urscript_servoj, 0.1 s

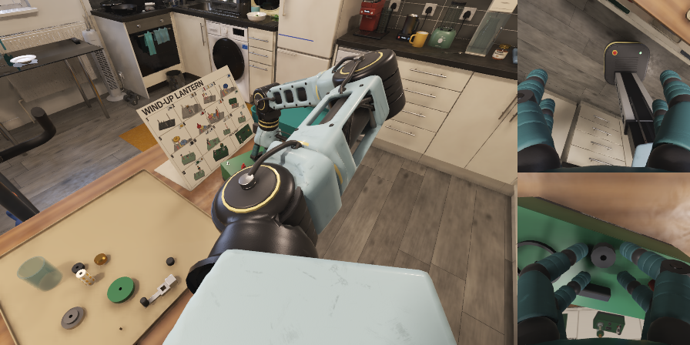R joints 70 128 -102 88 -75 63 74, 106 -683 98, 0 0 -100, 49 87 0, 32, tips 18 -24 131, 19 24 131, -19 23 131, -19 -23 131. L joints 125 68 -94 129 -61 104 -26, 328 226 345, 0 0 -100, 0 -100 0, 112, tips 19 66 131, 19 -66 131, -19 -66 131, -19 66 131. Torso joints 800. Base. Head -83 44. Camera 61 -83 624, 9 -71 -69, -99 -12 0
servoj([1.2214, 2.2286, -1.7881, 1.5275, -1.3047, 1.0951, 1.2930]) # right
rq_move(182) # right
set_thumb([0.018, -0.024, 0.131]) # right
set_index([0.019, 0.024, 0.131]) # right
set_middle([-0.019, 0.023, 0.131]) # right
set_ring([-0.019, -0.023, 0.131]) # right
servoj([2.1820, 1.1853, -1.6380, 2.2496, -1.0699, 1.8074, -0.4527]) # left
rq_move(0) # left
set_thumb([0.019, 0.066, 0.131]) # left
set_index([0.019, -0.066, 0.131]) # left
set_middle([-0.019, -0.066, 0.131]) # left
set_ring([-0.019, 0.066, 0.131]) # left
set_torso([0.800])
set_base([0.000, 0.000, 0.0000])
set_head([-1.4497, 0.7667])

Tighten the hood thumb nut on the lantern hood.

servoj([1.2621, 2.2500, -1.7900, 1.5647, -1.3506, 1.1221, 0.6357]) # right
rq_move(183) # right
set_middle([-0.019, 0.024, 0.131]) # right
servoj([2.1831, 1.1848, -1.6369, 2.2484, -1.0683, 1.8089, -0.4527]) # left
set_torso([0.799])
set_base([0.000, 0.000, 0.0003])
set_head([-1.4477, 0.7665])
